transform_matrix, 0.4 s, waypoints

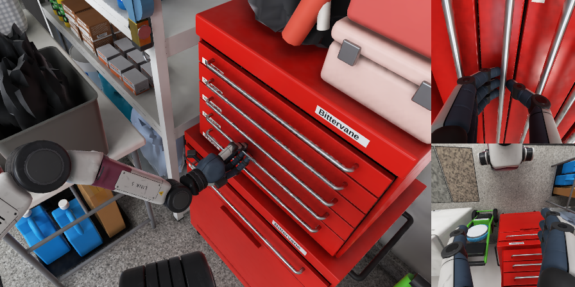R 458 -45 1168, 0 0 -100, 0 100 0, 126, tips 0 -75 145, 23 74 147, 0 74 147, -23 74 147. L 878 266 977, 100 0 0, 0 0 100, 9, tips 0 14 145, 23 -12 147, 0 -12 147, -23 -13 147. Camera 434 -119 1690, 43 48 -76, 77 -64 3
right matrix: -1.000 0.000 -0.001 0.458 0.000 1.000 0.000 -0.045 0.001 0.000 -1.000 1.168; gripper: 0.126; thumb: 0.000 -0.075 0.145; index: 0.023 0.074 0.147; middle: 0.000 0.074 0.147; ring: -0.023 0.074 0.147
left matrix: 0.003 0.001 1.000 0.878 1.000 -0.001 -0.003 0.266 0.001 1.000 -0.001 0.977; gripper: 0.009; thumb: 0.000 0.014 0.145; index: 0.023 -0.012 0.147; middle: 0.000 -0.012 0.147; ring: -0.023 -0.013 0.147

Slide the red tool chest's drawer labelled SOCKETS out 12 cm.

left matrix: 0.002 0.000 1.000 0.877 1.000 -0.002 -0.002 0.266 0.002 1.000 0.000 0.977; gripper: 0.000; thumb: 0.000 -0.005 0.136; index: 0.023 0.000 0.142; middle: 0.000 0.000 0.142; ring: -0.023 -0.002 0.143
